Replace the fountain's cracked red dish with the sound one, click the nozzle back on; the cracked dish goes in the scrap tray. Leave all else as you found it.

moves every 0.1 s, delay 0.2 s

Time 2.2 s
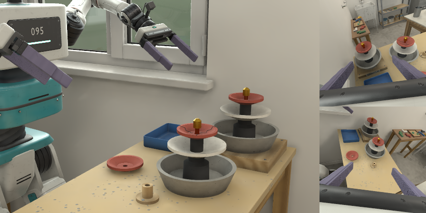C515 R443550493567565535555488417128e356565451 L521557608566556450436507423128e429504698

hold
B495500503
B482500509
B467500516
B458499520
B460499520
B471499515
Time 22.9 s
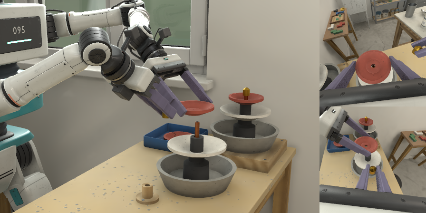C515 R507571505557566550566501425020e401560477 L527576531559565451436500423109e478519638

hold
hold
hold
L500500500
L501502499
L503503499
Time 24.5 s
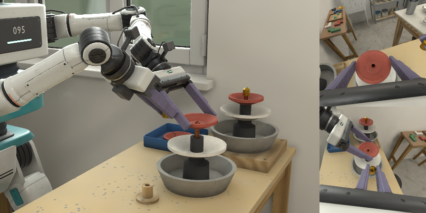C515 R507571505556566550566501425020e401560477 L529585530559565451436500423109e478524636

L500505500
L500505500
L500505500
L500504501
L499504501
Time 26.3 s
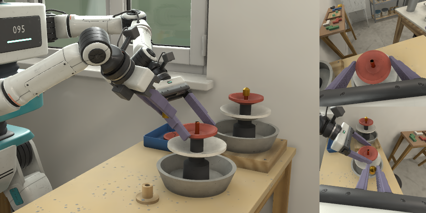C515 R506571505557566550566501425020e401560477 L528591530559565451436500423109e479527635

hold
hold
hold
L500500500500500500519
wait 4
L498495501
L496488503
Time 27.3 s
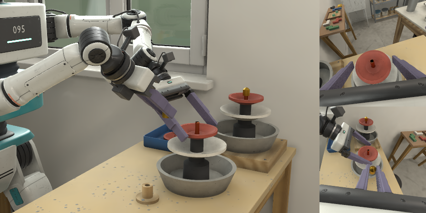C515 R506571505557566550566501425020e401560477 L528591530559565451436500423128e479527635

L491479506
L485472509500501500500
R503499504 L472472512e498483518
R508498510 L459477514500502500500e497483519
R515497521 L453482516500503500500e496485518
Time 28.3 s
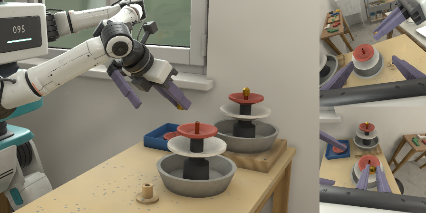C515 R519569522556566550566500425020e412554488 L494571543556564447431500427128e476516650

R517504523 L489498503500501500500
R509507512 L496500501
R504505504
hold
hold
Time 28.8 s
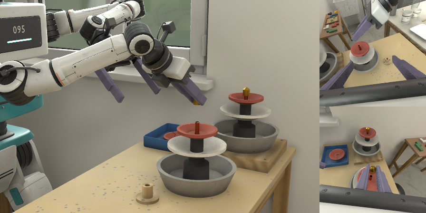C515 R527570533557566550566500425020e418551496 L488570545555563446430500429128e476514651

hold
R500507500
R500515500
R500523500
R500526500
R500522499
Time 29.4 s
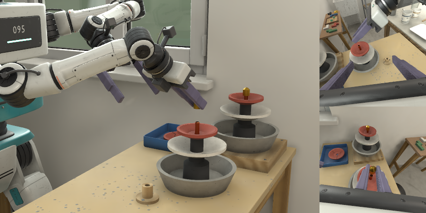C515 R528574533557566550566500425020e418553497 L488570545555563446430500429128e476514651

R500515499
R499513500
R499515500499500501500
R499521500498500503500
R499525500498500504500
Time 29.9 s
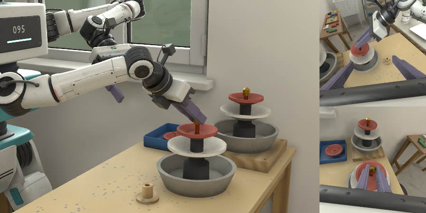C515 R528584533557565550566499425020e416558497 L488570545555563446430500429128e476514651

R498530499497500505500
R498534498496500506500 L502501499
R498530498
R498531498497500506500
hold
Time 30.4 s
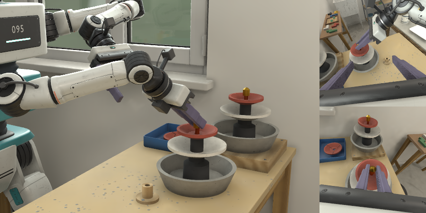C515 R528586533557565549566499425020e416558498 L487569545556563446430500429128e476514651

hold
R498527499498500505500
R499522499
R499513499499500504500
R499504499500500502500e500502502
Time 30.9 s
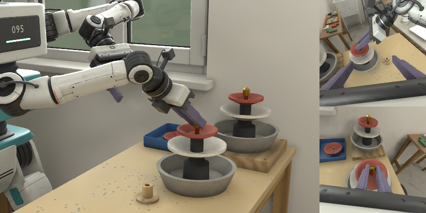C515 R528586533557565549566499425020e416558498 L487569545556563446430500429128e476514651

R499499500500500501500
R500496500
R500495500500500500500
hold
hold
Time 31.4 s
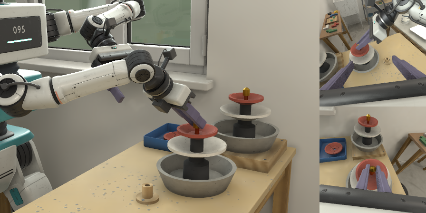C515 R528586533556566550566500425020e416558498 L488570545555563446430500429128e476514651

R499499500500500500500
hold
hold
hold
R500500500
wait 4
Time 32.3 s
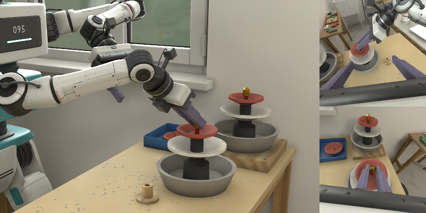C515 R528586533556567549566500425020e417558498 L488570545555563446430500429128e476514651

hold
hold
hold
hold
R500500500500500500519
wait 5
R499498499
R496492496501500499500
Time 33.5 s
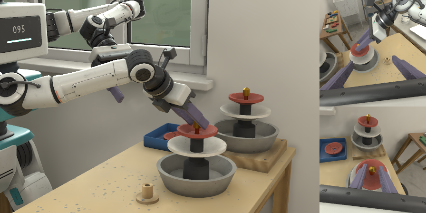C515 R528586533556567549566500425039e417558498 L488570545555563446430500429128e476514651

R491484492501500499514
R485479487
R481474484500500500534
R478471481
R477471480500500500539
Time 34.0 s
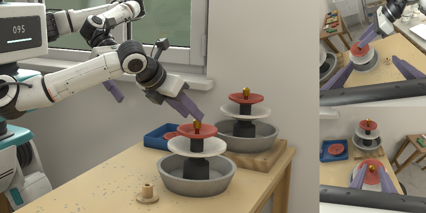C515 R521577528557566550566500425054e413558491 L488570545555563446430500429128e476514651

R478473481
R483478485500499501506
R489485490
R494492495
R497497498
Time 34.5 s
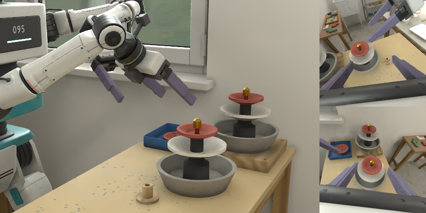C515 R511564519556566550566500425099e407556482 L488570545555563446430500429128e476514651

hold
hold
hold
hold
hold
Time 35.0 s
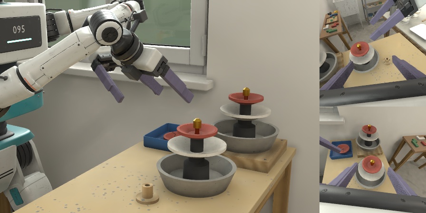C515 R510563518556566550566500425099e407555481 L488570545555563446430500429128e476514651

hold
hold
hold
hold
hold
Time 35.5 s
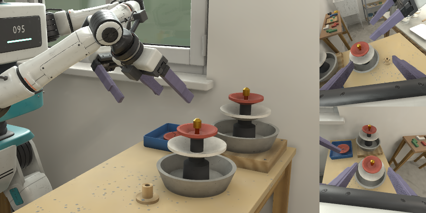C515 R510563518556566550567500425099e407555481 L488570545555563446430500429128e476514651

done
